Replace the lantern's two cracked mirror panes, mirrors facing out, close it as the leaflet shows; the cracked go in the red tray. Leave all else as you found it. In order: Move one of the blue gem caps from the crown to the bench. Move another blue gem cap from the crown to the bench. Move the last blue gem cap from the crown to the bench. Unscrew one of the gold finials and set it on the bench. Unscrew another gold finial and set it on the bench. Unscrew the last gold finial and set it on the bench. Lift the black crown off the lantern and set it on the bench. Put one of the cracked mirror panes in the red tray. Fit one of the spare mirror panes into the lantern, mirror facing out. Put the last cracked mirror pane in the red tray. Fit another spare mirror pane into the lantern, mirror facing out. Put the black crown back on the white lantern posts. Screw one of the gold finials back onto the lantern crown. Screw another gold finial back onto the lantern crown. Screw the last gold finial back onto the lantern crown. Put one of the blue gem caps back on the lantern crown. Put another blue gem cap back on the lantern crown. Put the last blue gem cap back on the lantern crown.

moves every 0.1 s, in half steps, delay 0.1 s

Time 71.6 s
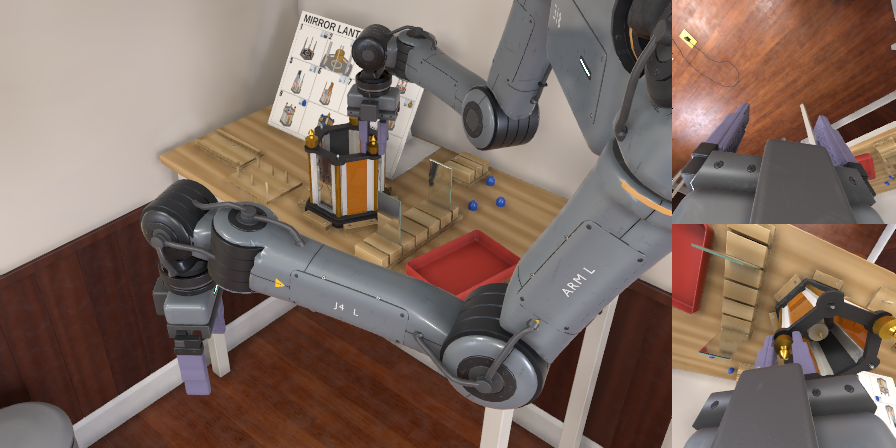C536 R514689575500600500402500518025e557633503 L452671416500600500506500600094e533629377

hold
R500500500
hold
R502500501500510500500
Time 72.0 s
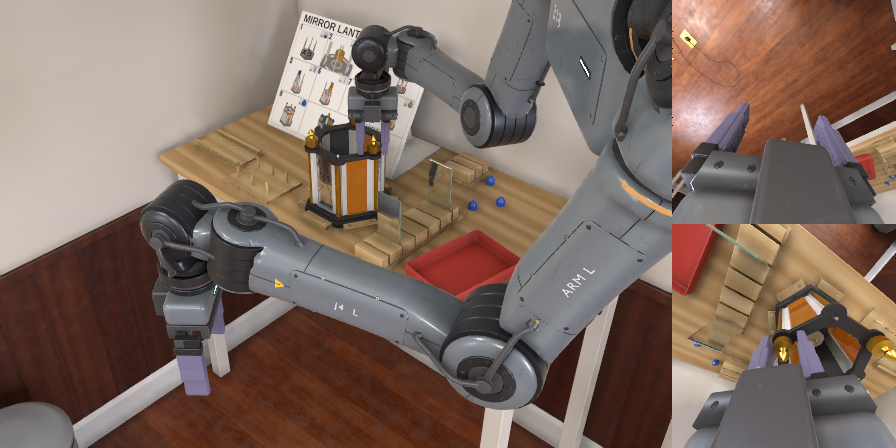C536 R513689575500600500400500508037e557633503 L452671416500600500506500600094e533629377

R500500500500550500500
R500500500500594500500
R500500500500614500500
R501500498500616500500
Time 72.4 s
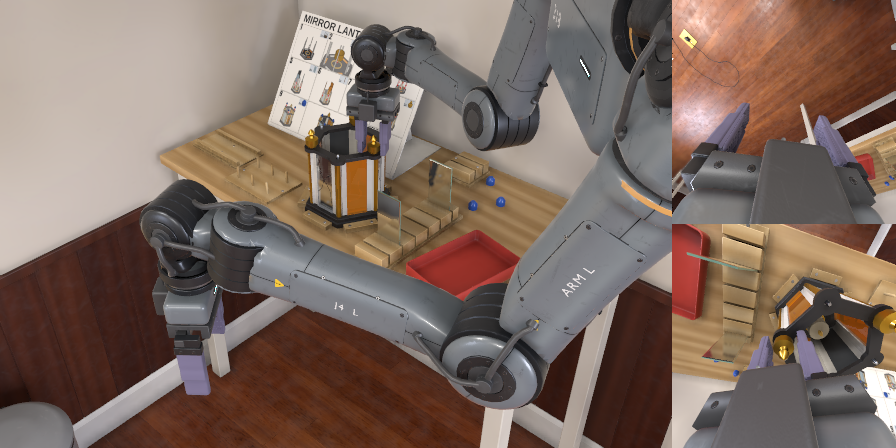C536 R514689575500600500410500544037e558633501 L452671416500600500506500600094e533629377

R500500500502616501500
R500500500500616500500
R500500500500616500500
R500500500501616498500
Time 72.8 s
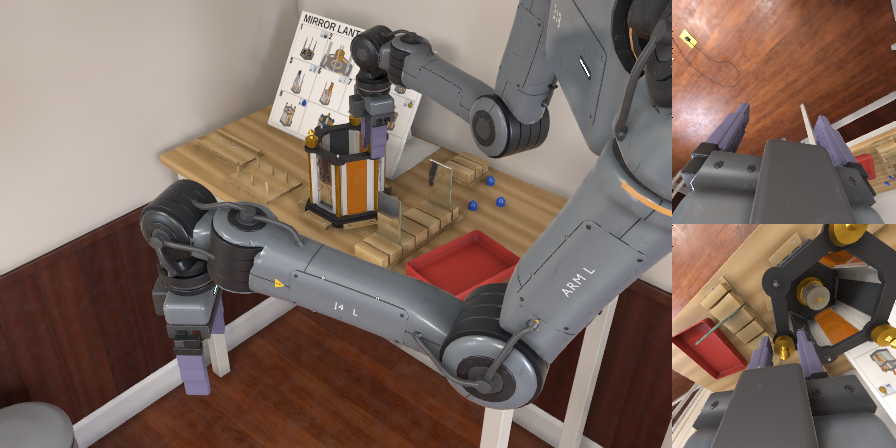C536 R514689575500600500479500598037e561634499 L452671416500600500506500600094e533629377

R500500500501616498500
R500500500500616500500
R500500500500616500500
R500500500500616500500
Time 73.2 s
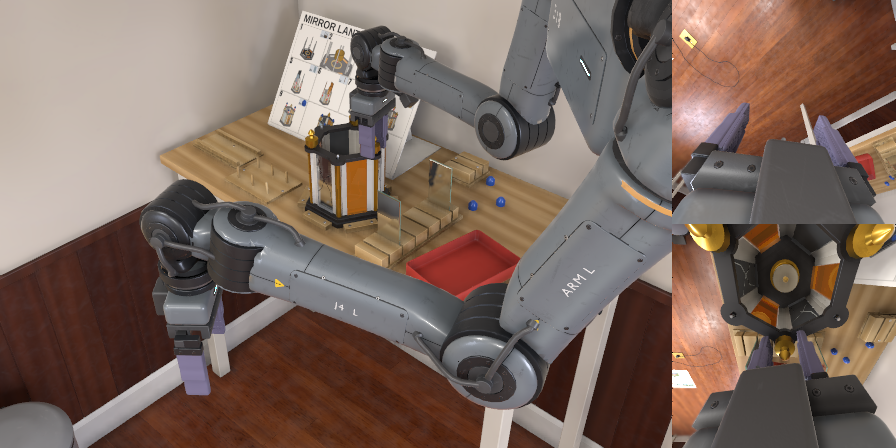C536 R514689575500600500563500577037e563634499 L452671416500600500506500600094e533629377

R500500500500614500500
R500500500500614500500
R500500500501616498500
R500500500501616498500
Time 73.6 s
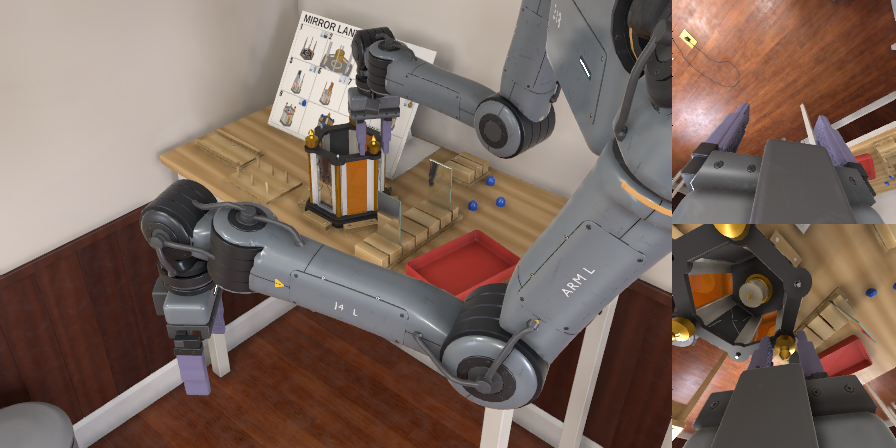C536 R514689575500600500600500499037e563634500 L452671416500600500506500600094e533629377

R501500503500616500500
R500500500500616500500
R500500500500616500500
R500500500500608500463
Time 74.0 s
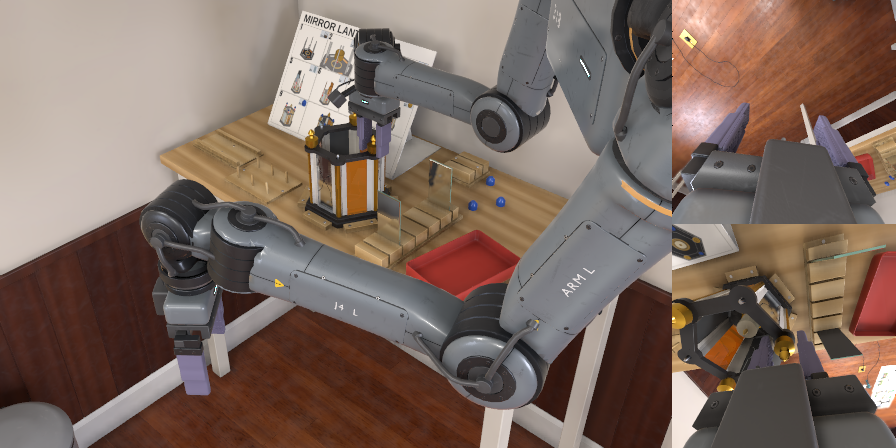C536 R514689575500600500562500421037e562633504 L452671416500600500506500600094e533629377

R498500499500566500500
hold
hold
R502500501500500500500
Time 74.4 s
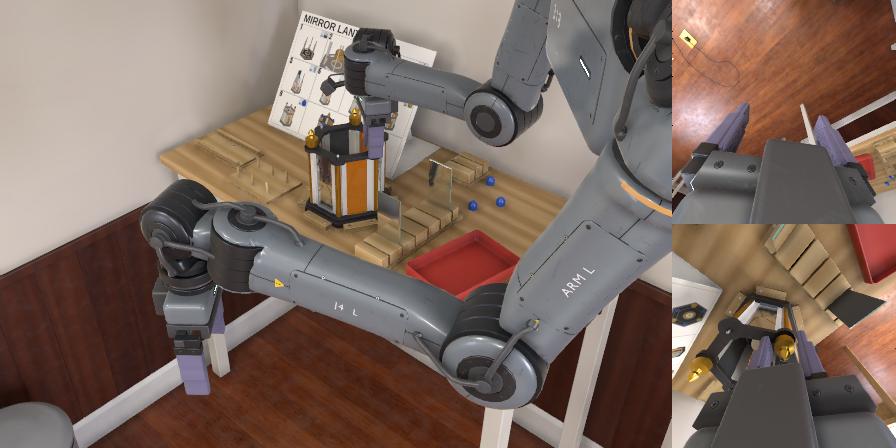C536 R513689575500600500514500401037e560632507 L452671416500600500506500600094e533629377

hold
hold
hold
R500500500500490500500
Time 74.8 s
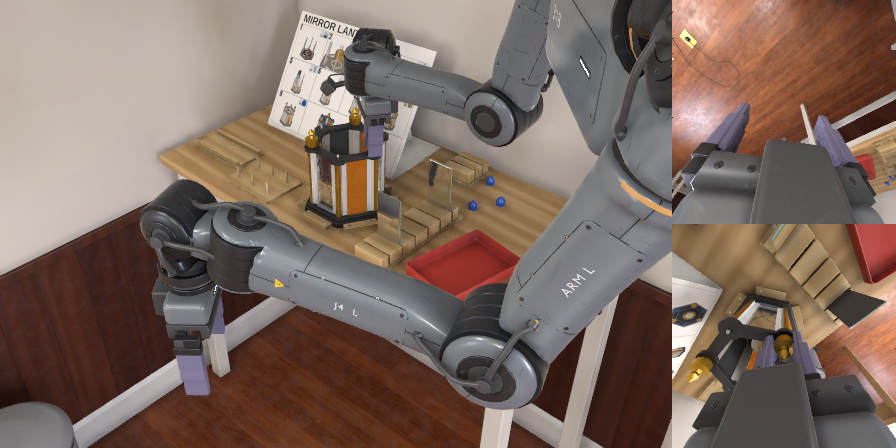C536 R514689575500600500514500401026e560632507 L452671416500600500506500600094e533629377

R500500500500450500500
R500500500500406500500
R500500500500386500500
R500500500500384500500
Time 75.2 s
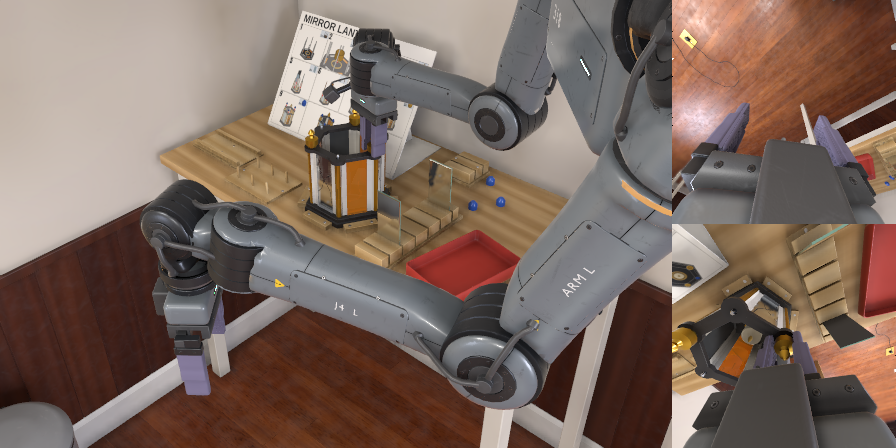C536 R514689575500600500559500419026e561633505 L452671416500600500506500600094e533629377

R500500500500384500500
R499500502500384500500
R499500502500384500500
R499500502500384500500
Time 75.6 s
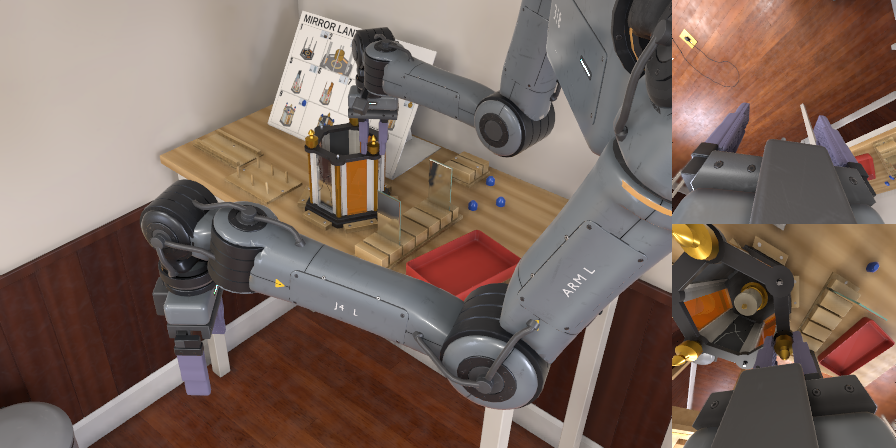C536 R514689575500600500600500496026e563634501 L452671416500600500506500600094e533629377

R499500502500384500500
R499500502500386500500
R499500502500384500500
R497500501500384500500
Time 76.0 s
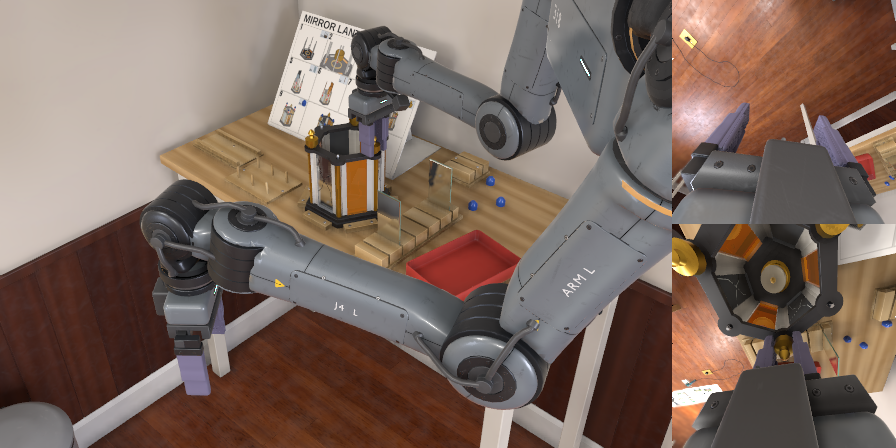C536 R514689575500600500566500575026e563634499 L452671416500600500506500600094e533629377

R497500501500384500500
R497500501500384500500
R497500501500384500500
R498500499500384500500
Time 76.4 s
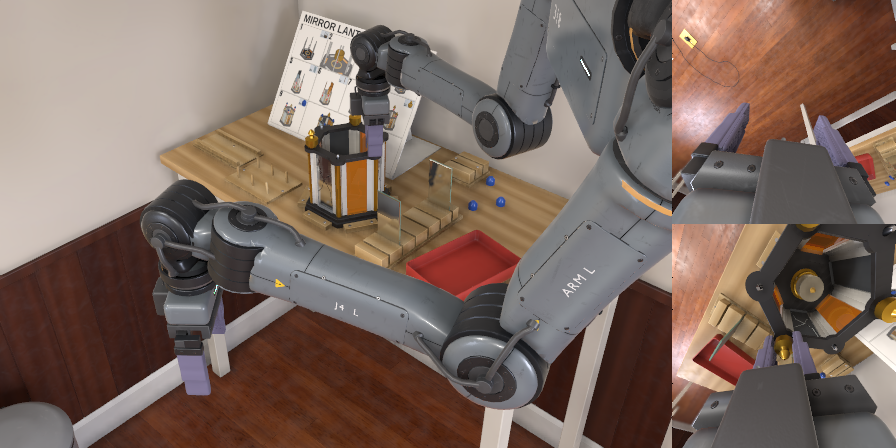C536 R514689575500600500482500598026e561634499 L452671416500600500506500600094e533629377

R498500499500384500500
R498500499500384500500
R498500499498384499500
R498500499498392499511
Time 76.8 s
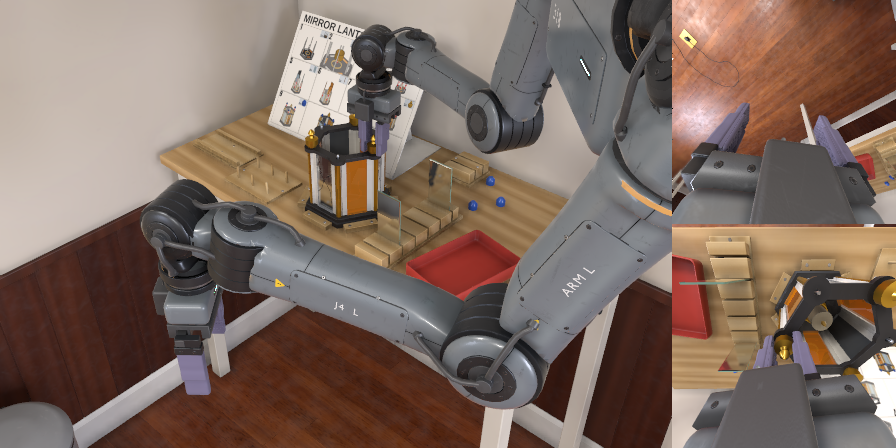C536 R514689575500600500412500548026e559634501 L452671416500600500506500600094e533629377

R498500499500434500500
R500500500500478500500
R500500500
hold
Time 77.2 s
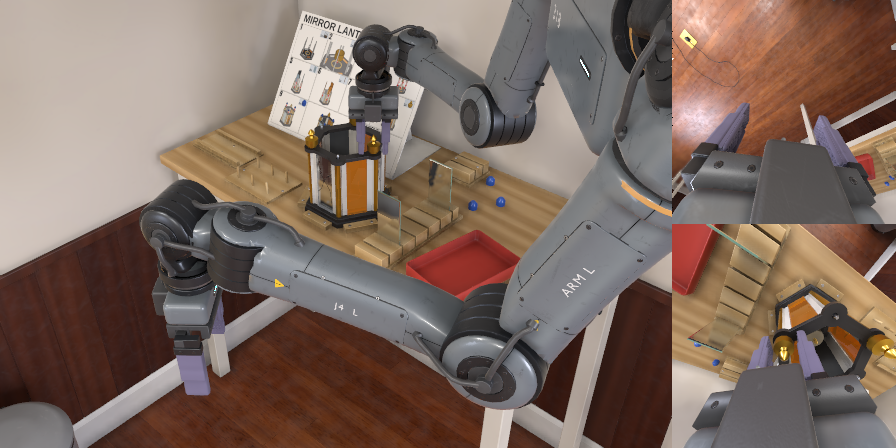C536 R514689575500600500400500508037e557633503 L452671416500600500506500600094e533629377

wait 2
R500500500500550500500
R500500500500600500500
R501500498500616500500
R501500498500616500500
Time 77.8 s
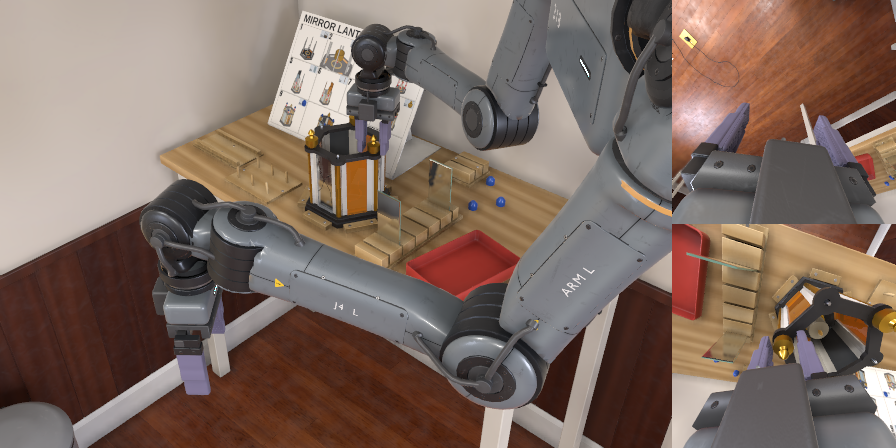C536 R513689575500600500410500545037e558633502 L452671416500600500506500600094e533629377

R500500500500616500500
R500500500500616500500
R502500501501616498500
R500500500501614498500
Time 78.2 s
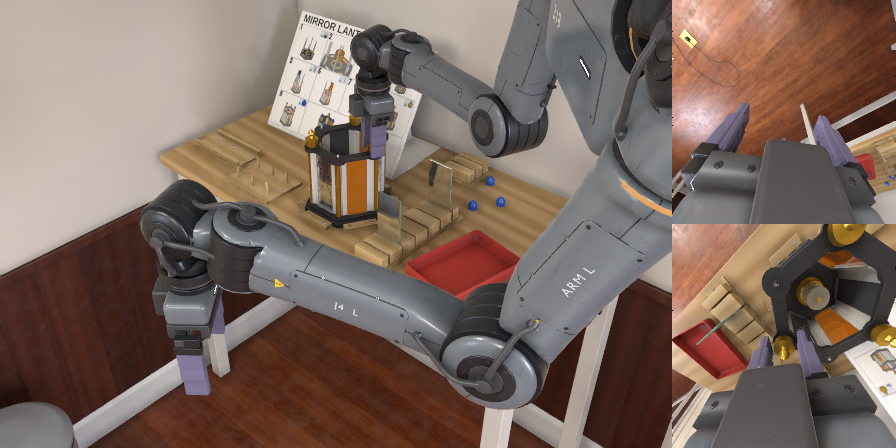C536 R514689575500600500479500598037e561634499 L452671416500600500506500600094e533629377

R500500500500614500500
R500500500500616500500
R500500500500616500500
R500500500500616500500
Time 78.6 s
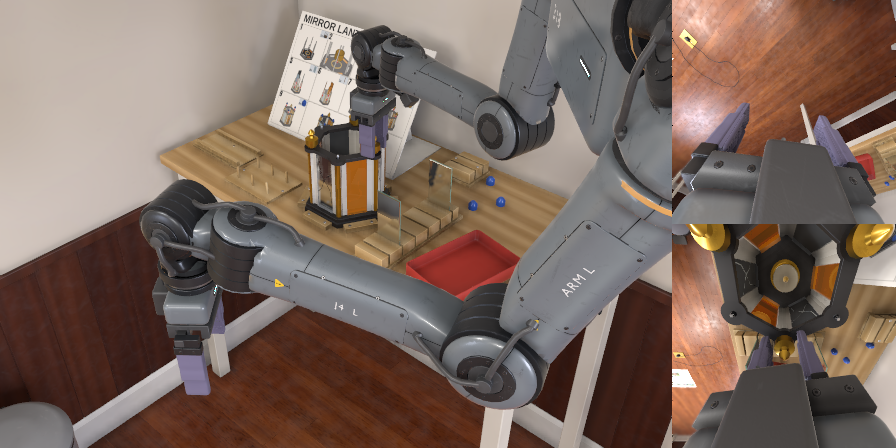C536 R514689575500600500563500577037e562634499 L452671416500600500506500600094e533629377

R500500500500616500500
R500500500501616498500
R500500500501616498500
R500500500500616500500
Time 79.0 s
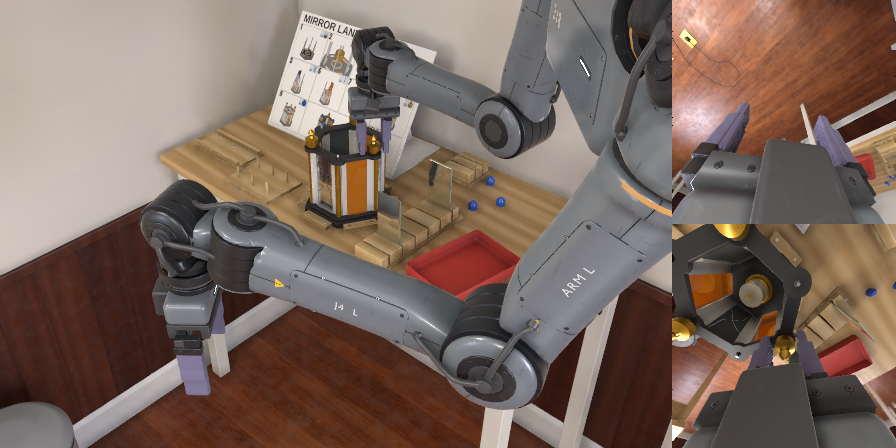C536 R514689575500600500600500499037e563634500 L452671416500600500506500600094e533629377

R500500500500616500500
R499500502500616500500e489492526
R499500502500616500500
R500500500500608500463
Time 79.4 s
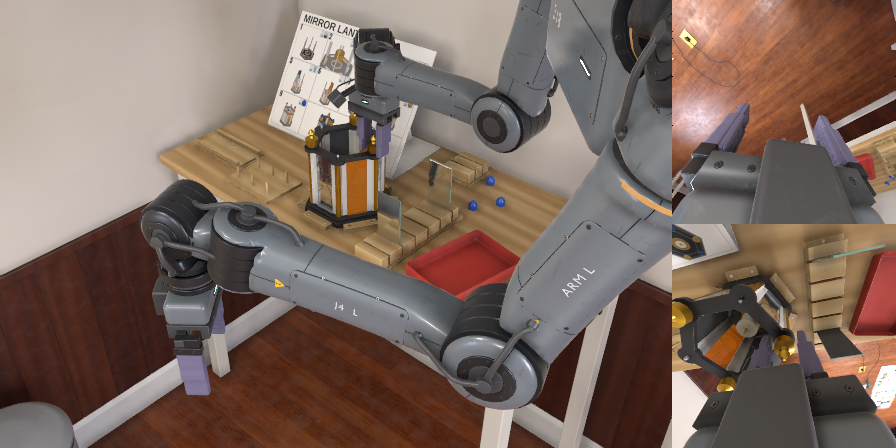C536 R514689575500600500562500421037e562633504 L452671416500600500506500600094e533629377

R501500498501564498500
R500500500501520498500
hold
hold
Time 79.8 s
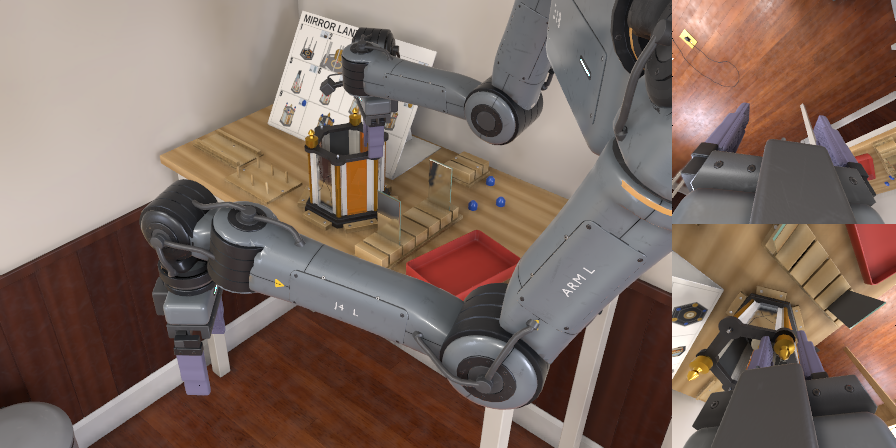C536 R514689575500600500515500401037e560632508 L452671416500600500506500600094e533629377

R500500500500500500500
R500500500500492500500
R500500500500450500500
R500500500500406500500
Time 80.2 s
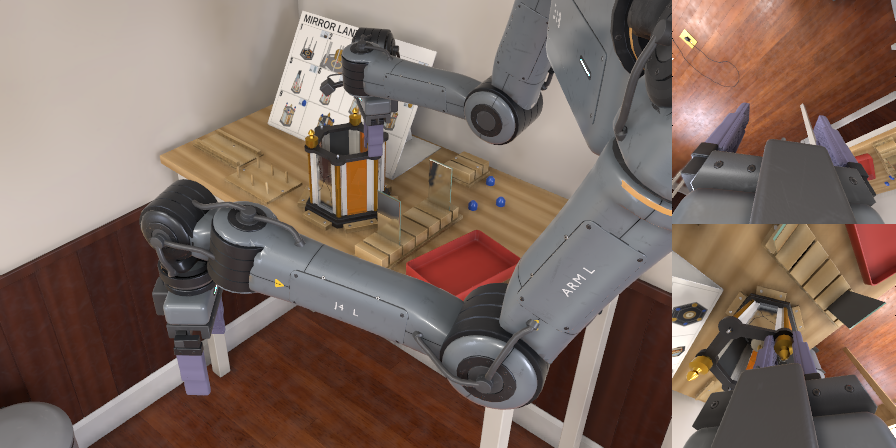C536 R514689575500600500517500401026e560632508 L452671416500600500506500600094e533629377

R500500500500386500500
R500500500500384500500
R500500500500384500500
R499500502498384499500
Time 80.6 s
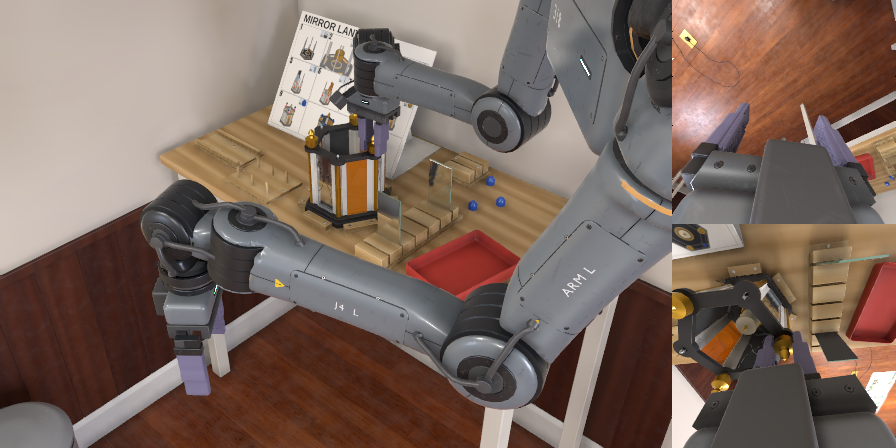C536 R514689575500600500582500443026e562634503 L452671416500600500506500600094e533629377

R499500502498384499500
R499500502500384500500
R499500502500384500500
R499500502500384500500
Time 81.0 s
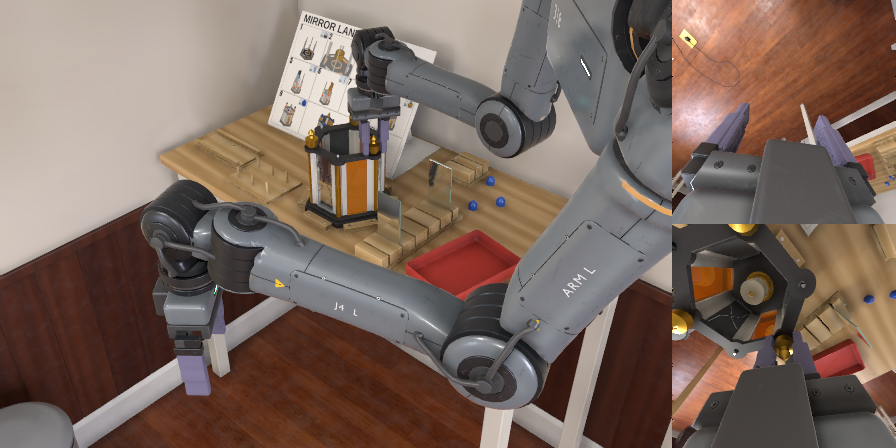C536 R514689575500600500596500529026e563634500 L452671416500600500506500600094e533629377

R499500502500384500500
R499500502500384500500
R497500501500384500500
R497500501500384500500
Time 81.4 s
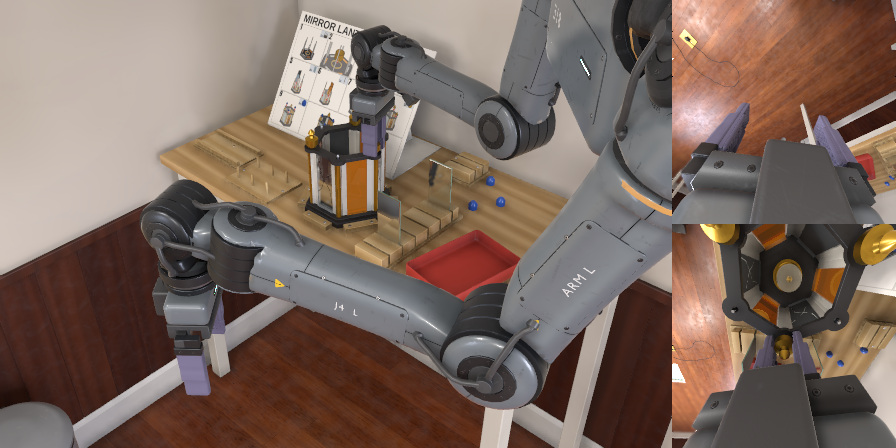C536 R514689575500600500537500593026e562634499 L452671416500600500506500600094e533629377

R497500501499384502500
R498500499500384500500
R498500499500384500500
R498500499500384500500
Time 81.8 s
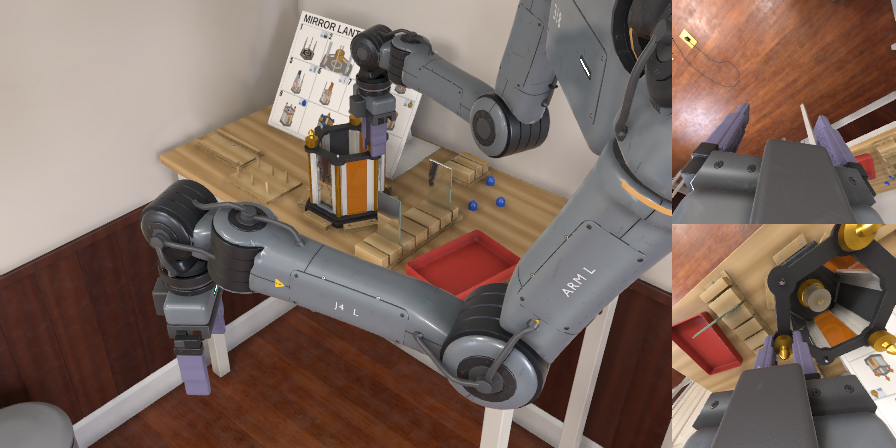C536 R514689575500600500451500587026e561634499 L452671416500600500506500600094e533629377

R498500499500384500500
R498500499498392499511
R498500499500434500500
hold
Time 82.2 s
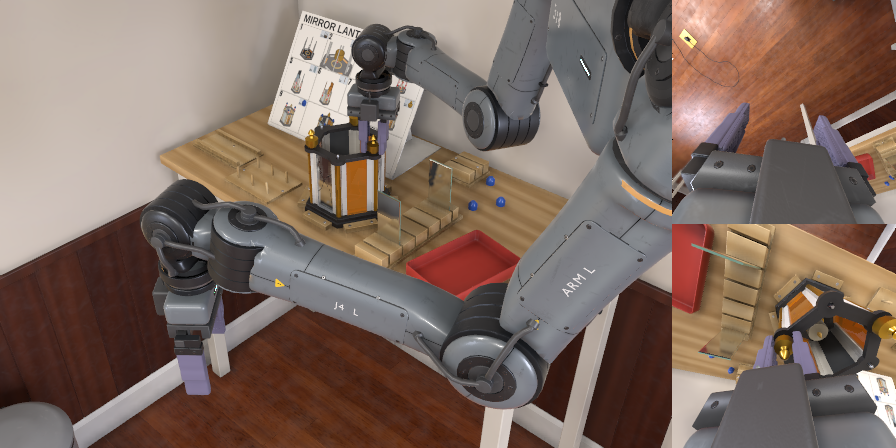C536 R514689575500600500402500518026e557633502 L452671416500600500506500600094e533629377

R500500500500498500500
hold
hold
R500500500500508500500
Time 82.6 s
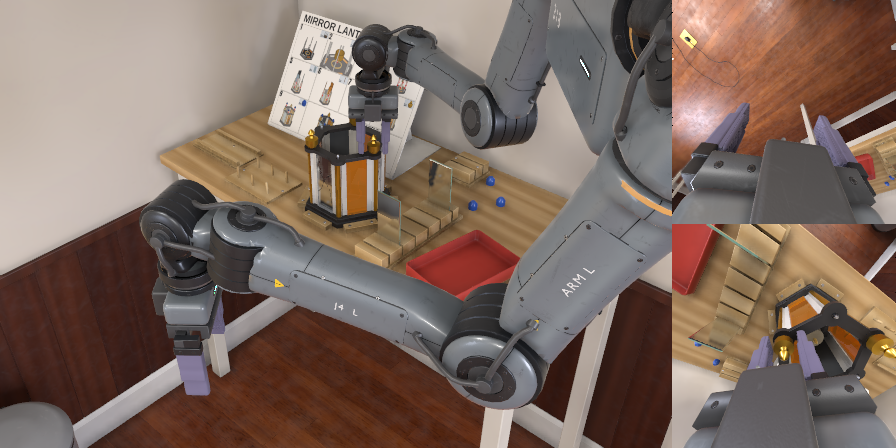C536 R514689575500600500400500508037e557633503 L452671416500600500506500600094e533629377

R500500500500550500500
R500500500500594500500
R501500498500614500500
R501500498500616500500
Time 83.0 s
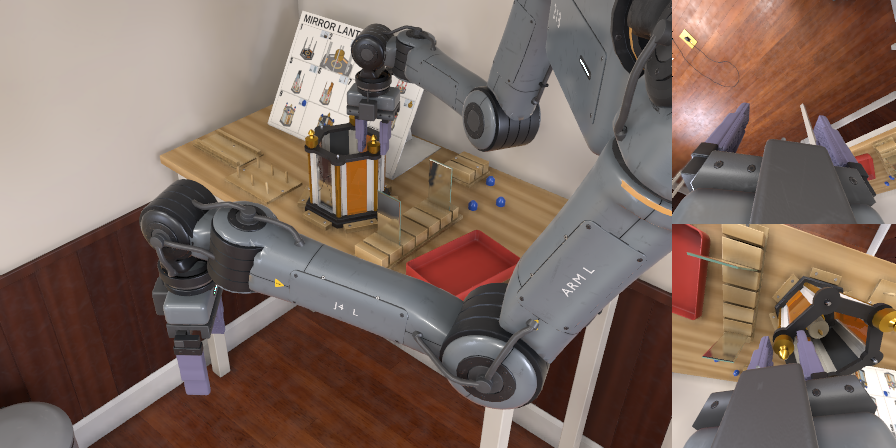C536 R514689575500600500410500545037e558633501 L452671416500600500506500600094e533629377

R500500500500616500500
R499500502500616500500
R500500500500616500500
R500500500500616500500
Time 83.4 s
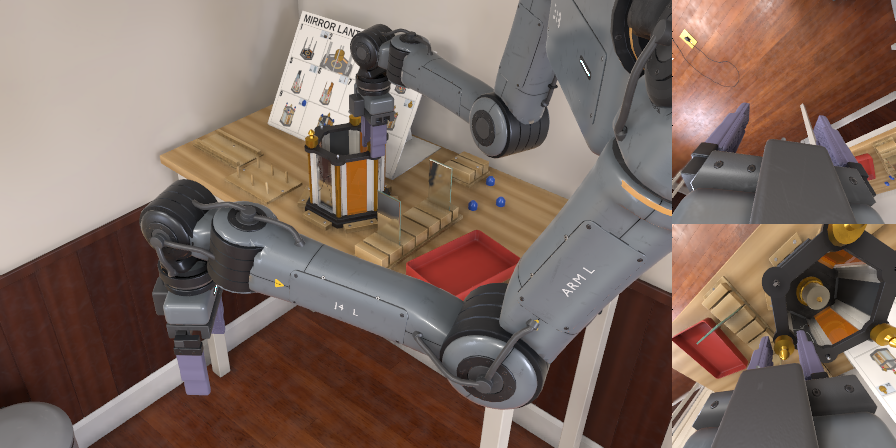C536 R514689575500600500479500598037e561634499 L452671416500600500506500600094e533629377

R500500500501616498500
R500500500501616498500
R500500500500614500500
R500500500500614500500
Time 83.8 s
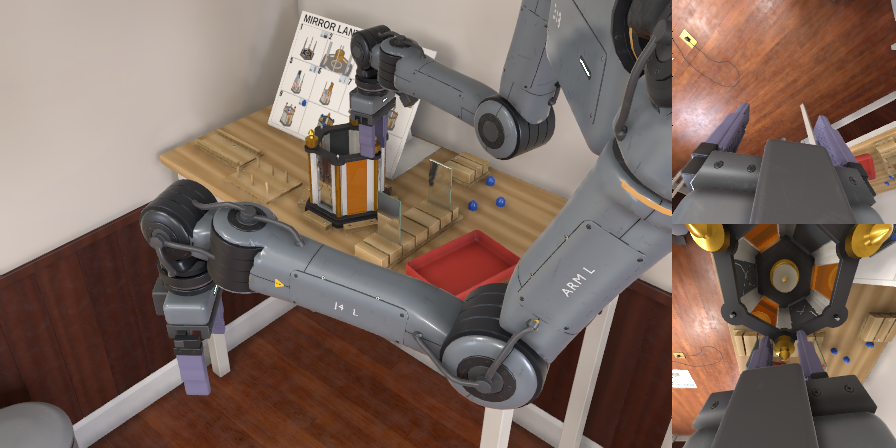C536 R514689575500600500564500577037e563634499 L452671416500600500506500600094e533629377

R500500500500616500500
R500500500500616500500
R500500500501616498500
R500500500501616498500
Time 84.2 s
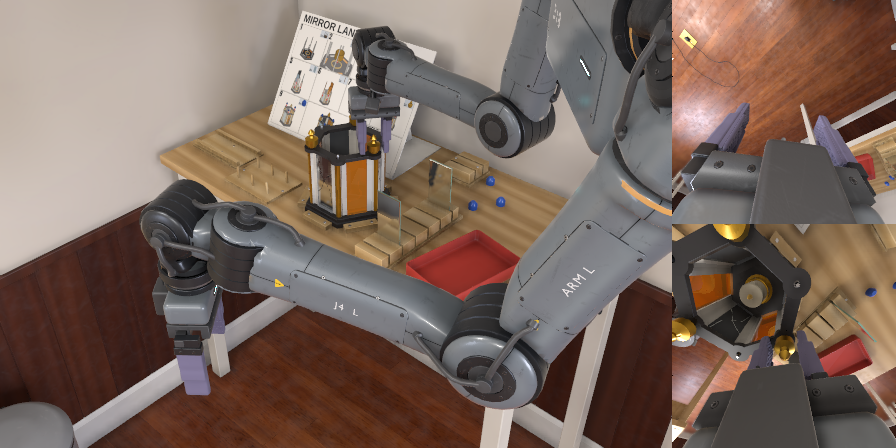C536 R514689575500600500600500499037e563634501 L452671416500600500506500600094e533629377

R499500502500616500500
R500500500500614500500
R500500500500616500500
R500500500500608500463
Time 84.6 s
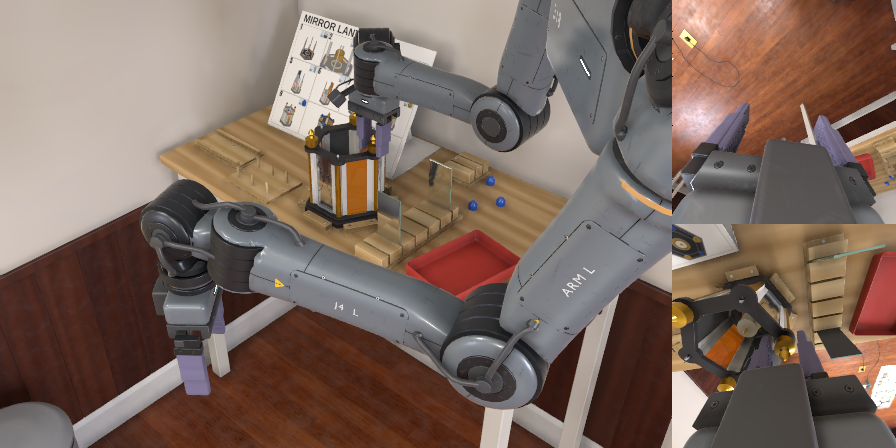C536 R514689575500600500562500422037e562633505 L452671416500600500506500600094e533629377

R498500499500566500500
R500500500
hold
hold
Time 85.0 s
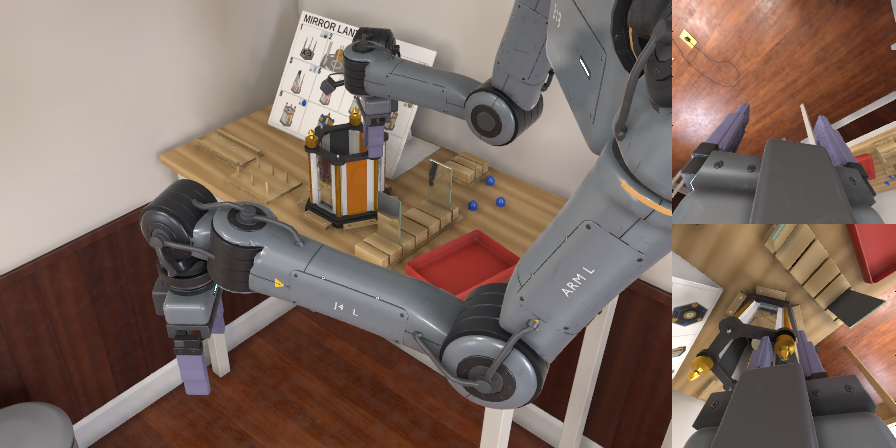C536 R513689575500600500514500401037e560632507 L452671416500600500506500600094e533629377

R500500500500500500500
hold
hold
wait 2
R500500500500450500500
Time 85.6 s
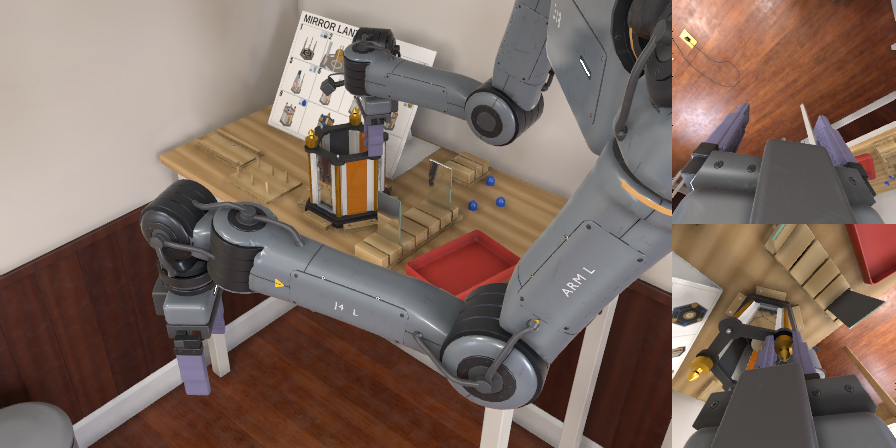C536 R514689575500600500515500401025e560632507 L452671416500600500506500600094e533629377

R500500500500400500500
R500500500500384500500
R500500500500384500500
R500500500500384500500
